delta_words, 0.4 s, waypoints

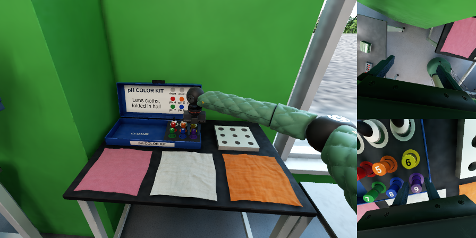R 83 509 743, 0 100 0, 100 0 -7, 41. L -625 231 478, 0 100 0, 100 0 -7, 110. Base. Camera 1387, 0 50 87, 100 0 0

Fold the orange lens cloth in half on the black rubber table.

R right 33 up 59 near 11 open 4 L right 144 down 47 away 14 tipaway 0 close 65 B500500500
